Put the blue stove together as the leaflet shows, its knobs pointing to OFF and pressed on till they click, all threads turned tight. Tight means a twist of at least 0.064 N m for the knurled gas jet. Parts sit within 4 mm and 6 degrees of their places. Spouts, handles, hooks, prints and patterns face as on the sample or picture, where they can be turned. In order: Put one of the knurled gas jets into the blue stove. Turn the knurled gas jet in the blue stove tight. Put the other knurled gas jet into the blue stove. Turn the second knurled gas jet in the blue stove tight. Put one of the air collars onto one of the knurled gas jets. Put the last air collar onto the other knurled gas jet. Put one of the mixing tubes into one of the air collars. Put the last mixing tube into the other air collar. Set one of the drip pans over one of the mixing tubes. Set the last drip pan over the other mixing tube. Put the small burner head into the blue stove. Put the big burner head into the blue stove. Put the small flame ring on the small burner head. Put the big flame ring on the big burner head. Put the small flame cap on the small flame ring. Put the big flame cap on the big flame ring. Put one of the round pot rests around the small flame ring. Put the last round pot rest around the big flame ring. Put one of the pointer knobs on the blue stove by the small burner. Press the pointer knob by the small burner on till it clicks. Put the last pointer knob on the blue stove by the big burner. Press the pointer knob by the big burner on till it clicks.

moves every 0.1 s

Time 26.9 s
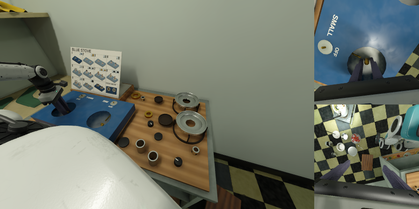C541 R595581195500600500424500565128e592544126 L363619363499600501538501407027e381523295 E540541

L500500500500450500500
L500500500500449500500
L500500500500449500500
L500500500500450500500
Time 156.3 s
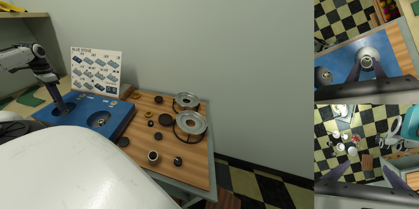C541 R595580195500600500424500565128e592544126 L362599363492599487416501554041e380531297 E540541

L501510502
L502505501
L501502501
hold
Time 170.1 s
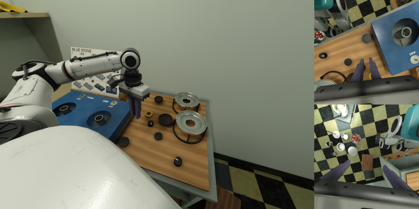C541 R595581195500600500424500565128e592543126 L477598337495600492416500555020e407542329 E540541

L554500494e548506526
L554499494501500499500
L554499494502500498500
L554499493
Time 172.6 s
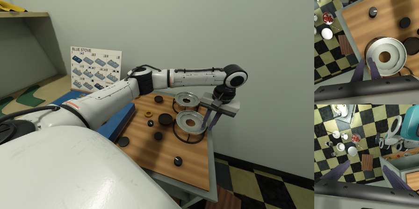C541 R595580195500600500424500565128e592543126 L560607327500600500416500555020e486547332 E540541

hold
L500500500
L500500500500500500480
hold
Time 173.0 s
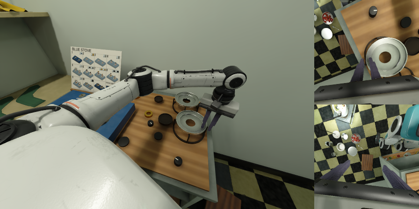C541 R595580195500600500424500565128e592543126 L560608327500600500416500555020e485547332 E540541

hold
hold
hold
hold
L499494500
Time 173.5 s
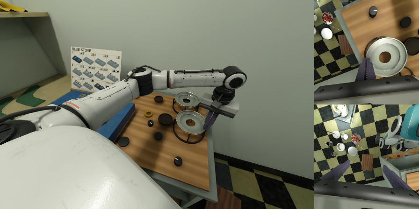C541 R595580195500600500424500565128e592543126 L560608327500600500416500555004e485547332 E540541

L496488501
L483483504500499500500
L469482506500497500500
L458486508500496500500
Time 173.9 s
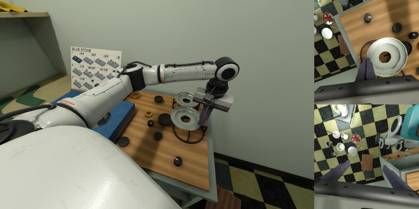C541 R595580195500600500424500565128e592543126 L550601329501600500415501552004e478545336 E540541

L451491509500496501500e454495514
L449495509500496501500
L449497509499496501500
L448499510499496502500
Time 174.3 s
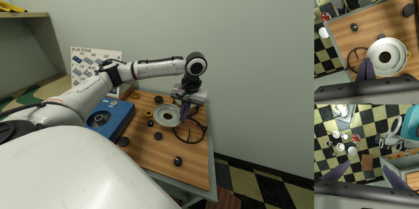C541 R595580195500600500424500565128e592543126 L528599333501600500412501547004e457545341 E540541

L448499510500496501500
L449499509500495501500
L449498509500495501500
L449498510499496501500
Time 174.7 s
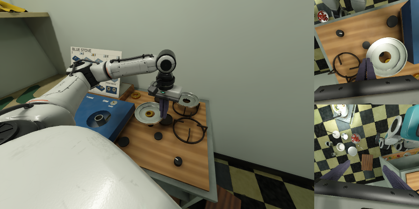C541 R595580195500600500424500565128e592543126 L505598338501600500409501540004e433545339 E540541

L449498510499496501500
L449498510500496501500
L449498509500496501500
L449498509500496501500
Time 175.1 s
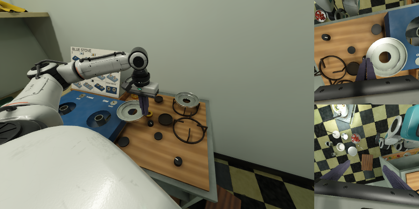C541 R595580195500600500424500565128e592543126 L485597342501600500406501535004e411542331 E540541

L450499509500496501500
L450499509500495501500
L449498510500495501500
L449498510500496501500
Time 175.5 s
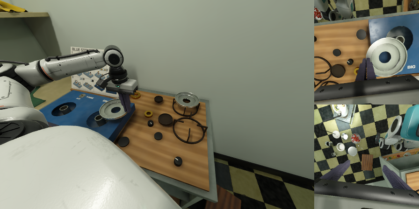C541 R595580195500600500424500565128e592543126 L462597346501600500404500529004e393538317 E540541

L449498509500496501500
L449498509500496501500e477494468
L449498510500496501500
L449498510500495500500
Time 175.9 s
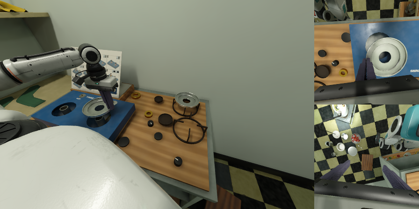C541 R595580195500600500424500565128e592543126 L437596351501600500402501522004e382535302 E540541

L449499509500495501500
L450498509500496501500
L449498510500496501500
L449498510500495501500e494499484
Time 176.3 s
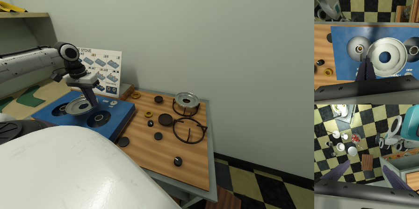C541 R595580195500600500424500565128e592543126 L414596356501600499401501515004e378532291 E540541

L449498509501495501500e495501486
L449500509501496501500
L450501509500496501500
L454504509500496501500
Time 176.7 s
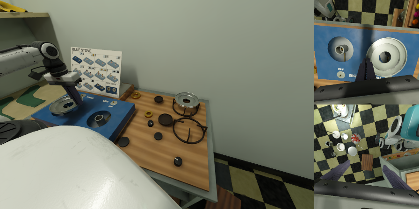C541 R595580195500600500424500565128e592544126 L391596360501600500400501508004e376532287 E540541

L461507508500497501500
L474508505500498501500
L487508503
L495507501501499501500
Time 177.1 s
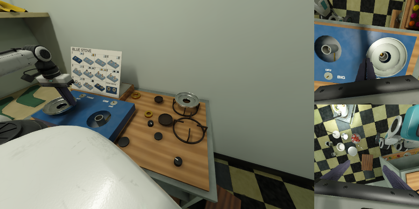C541 R595580195500600500424500565128e592544126 L381599362501600500400501506004e376532287 E540541

L500505501
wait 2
L500500500
hold
L500500500
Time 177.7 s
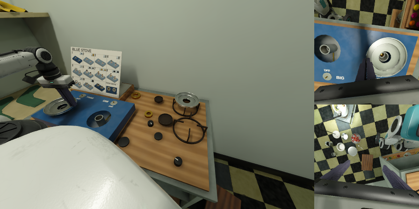C541 R595580195500600500424500565128e592543126 L381601362500600500400500505004e376532287 E540541

L500503500
L500506501
L500508501
L500509500
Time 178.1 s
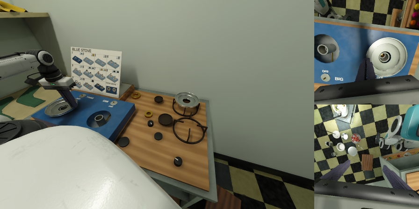C541 R595580195500600500424500565128e592543126 L381604362500600500400500505004e376532287 E540541

L500510500
L500510500
L500506500
hold
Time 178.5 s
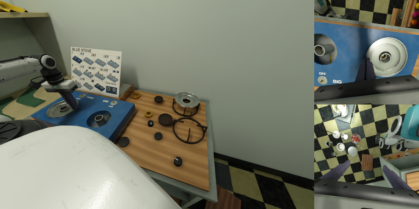C541 R595580195500600500424500565128e592544126 L381607362500600500400500505004e376532288 E540541

L500500500
hold
L500501500500500500512
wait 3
L500500500
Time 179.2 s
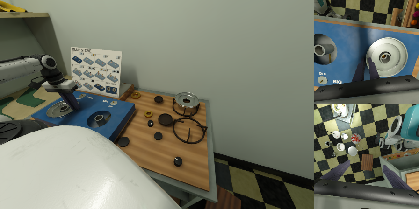C541 R595580195500600500424500565128e592543126 L381607362500600500400500505016e376532288 E540541

hold
L500499500
L501494500
L505488501
L518483503e501502504
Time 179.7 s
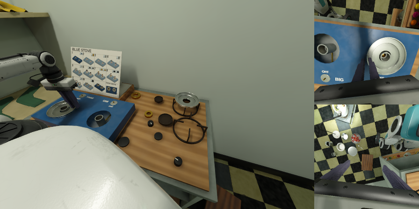C541 R595580195500600500424500565128e592544126 L383603363500600500400500505016e376532288 E540541

L532482505
L543486507
L549492507500500500505
L552496508
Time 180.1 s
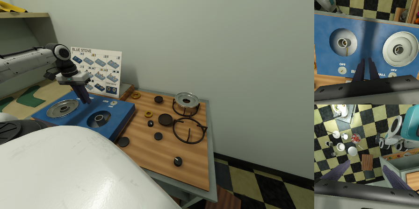C541 R595581195500600500424500565128e592543126 L403598365500600501400500505016e378533293 E540541

L552498508
L552499508
L552500508
L553500509
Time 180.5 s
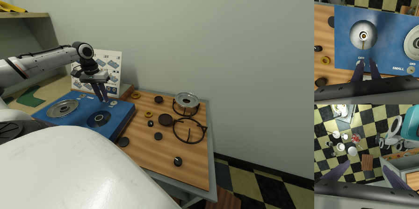C541 R595581195500600500424500565128e592544126 L426598369500600500400500505021e384535305 E540541

L552499509
L552499508500500500500
L552500508
L552500509
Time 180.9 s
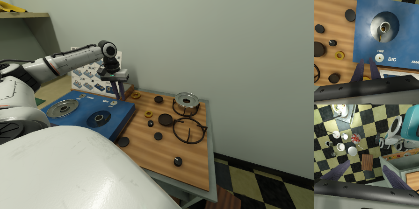C541 R595581195500600500424500565128e592544126 L450597372499600500400499505021e395539319 E540541

L552500508
L552499508
L552499508e538503526
L552499508
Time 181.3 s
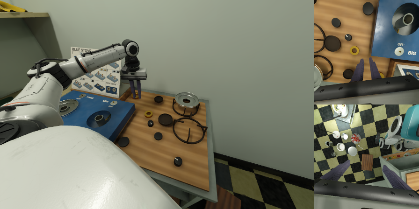C541 R595580195500600500424500565128e592543126 L473597376499600500400499505021e411542331 E540541

L552499509
L552500508
L553500508
L552500508
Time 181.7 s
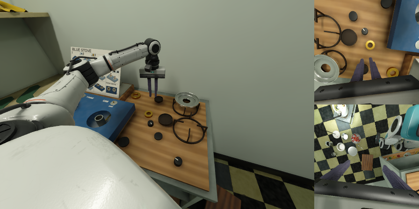C541 R595580195500600500424500565128e592543126 L497597379500600499400500505021e432543339 E540541

L552500508
L552500509
L551502509
L548505507
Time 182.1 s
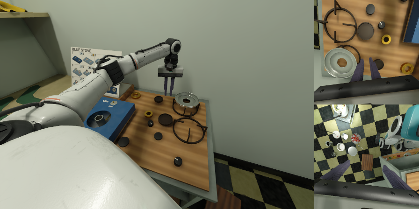C541 R595580195500600500424500565128e592543126 L520598382499600499400499505021e456542341 E540541

L541508507
L527509505
L514510503
L505508502
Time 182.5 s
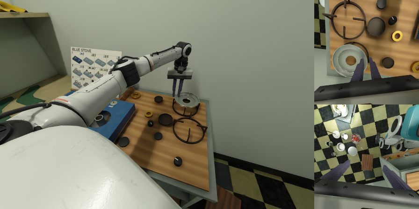C541 R595580195500600500424500565128e592543126 L531602384500600500400500505021e472542338 E540541

L501506501
hold
hold
hold
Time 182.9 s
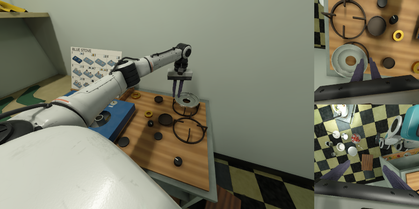C541 R595580195500600500424500565128e592543126 L531603384500600500400500505021e472543338 E540541

L499505502e499500500
L498511503e498501500
L499513502
L500512501
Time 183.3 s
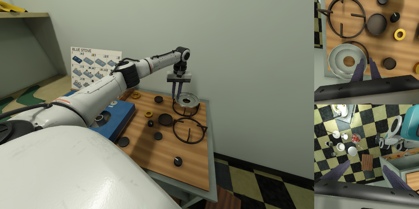C541 R595580195500600500424500565128e592544126 L530607385500600500400500505021e472544338 E540541

L500508499
hold
hold
L500499501500500500480
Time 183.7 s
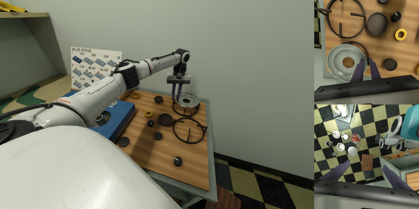C541 R595580195500600500424500565128e592544126 L530609385500600500400500505021e472545338 E540541

hold
hold
hold
hold
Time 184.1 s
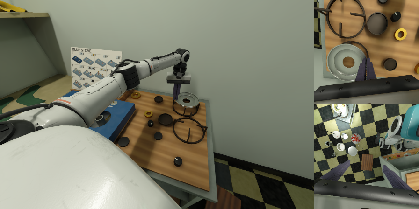C541 R595580195500600500424500565128e592544126 L530608385500600500400500505004e472545338 E540541

hold
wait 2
L498494499
L494489498500501500500
L481486495500503500500
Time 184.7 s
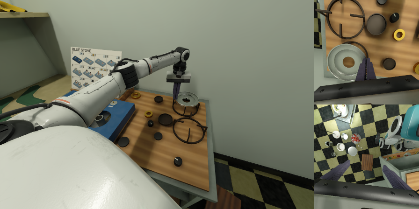C541 R595580195500600500424500565128e592543126 L530607385500600500400500505004e470544338 E540541

L466486491500504500500
L455489489499505499500
L450493487498506499500
L449495486499506500500
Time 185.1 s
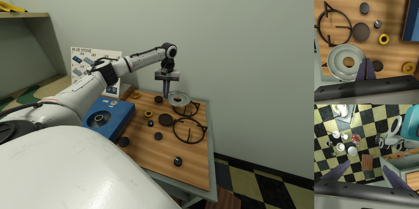C541 R595580195500600500424500565128e592543126 L511601380501600501401501514003e447544341 E540541

L449496486499506501500e447497493
L449496486499506500500
L449497486499506500500
L448497487499506500500
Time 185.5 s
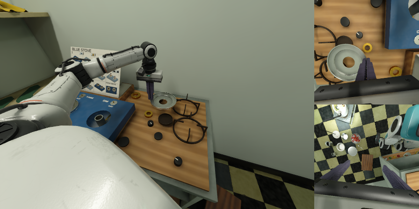C541 R595580195500600500424500565128e592543126 L488599374500600501403500523003e423543337 E540541

L448497487499506500500
L449497487499506501500
L449497487499506501500
L449496487499506500500
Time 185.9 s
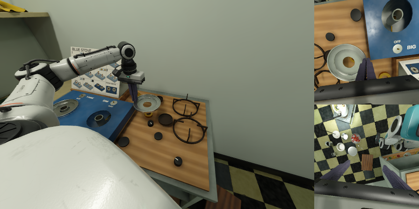C541 R595580195500600500424500565128e592543126 L465598369500600500405500532003e404541326 E540541

L449496486499506500500
L449497486500506500500
L449497487500506500500
L449497487499506500500
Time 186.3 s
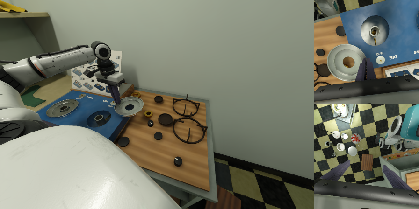C541 R595580195500600500424500565128e592543126 L442596363500600500409500541003e388536310 E540541

L449497487499506500500e477493464
L449498487500506501500e481495465
L450499487500506501500e483495464
L453502488500506500500
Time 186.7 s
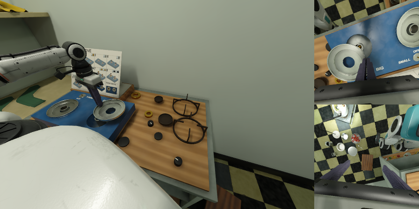C541 R595580195500600500424500565128e592543126 L419596357500600500413500550004e379533294 E540541

L460505490500505500500
L473508493499503500500
L486509496500502500500
L495507498
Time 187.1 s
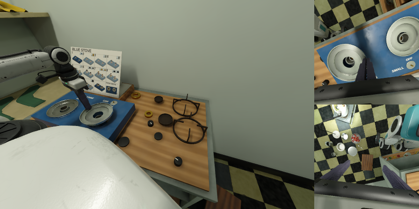C541 R595580195500600500424500565128e592543126 L406599354500600500416500554004e376532285 E540541

L499504500
hold
hold
L500500500
hold
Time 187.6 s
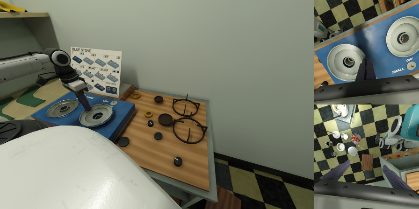C541 R595580195500600500424500565128e592543126 L406600354500600500416500555003e375532285 E540541

L500501500
L501503500
L501506499
L501508499
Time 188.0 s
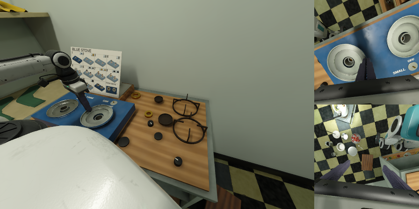C541 R595580195500600500424500565128e592543126 L406602354500600500416500555004e376531285 E540541

L500508500
L500510500
L500511500
L500507500
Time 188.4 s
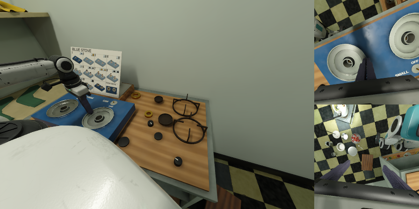C541 R595580195500600500424500565128e592543126 L406607354500600500416500555004e376531285 E540541

hold
hold
L500501500500500500512
hold
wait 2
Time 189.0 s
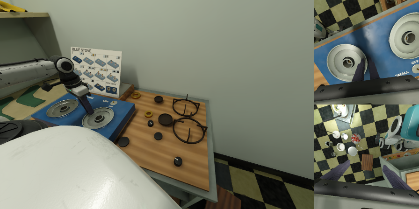C541 R595580195500600500424500565128e592543126 L406607354500600500416500555016e376531285 E540541

L500497500
L501491501
L509486504500498500500
L523483510500496500500
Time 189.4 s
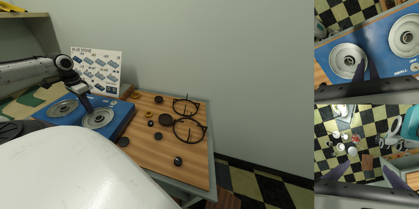C541 R595580195500600500424500565128e592543126 L408603355500600500416500554016e376531287 E540541

L534485516500495500500e509508528
L542490520500494500500
L546496523500493500540
L547500522500493500540
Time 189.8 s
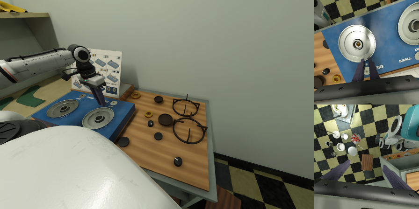C541 R595581195500600500424500565128e592544126 L425599363500600500411500546016e382535302 E540541

L547501522500493500540
L546502522500492500540
L547502522500493500533
L546502522501493500500
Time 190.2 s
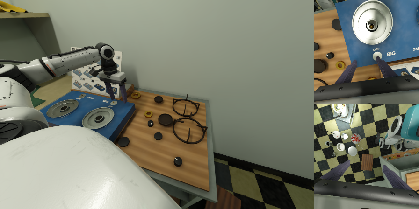C541 R595581195500600500424500565128e592544126 L447600372500600499406500535081e395539319 E540541

L546502523501493500500
L546502522500493500500
L547502522501493499500
L547502522501493499500e542502523
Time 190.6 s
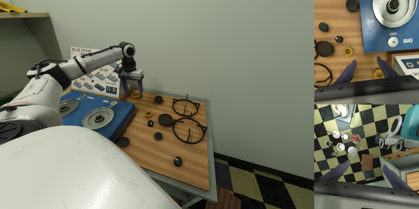C541 R595581195500600500424500565128e592544126 L468601382500600499403500524080e413543332 E540541

L547502522501493500500
L547502523501493500500
L546505522501493500500
L545508522501493500500
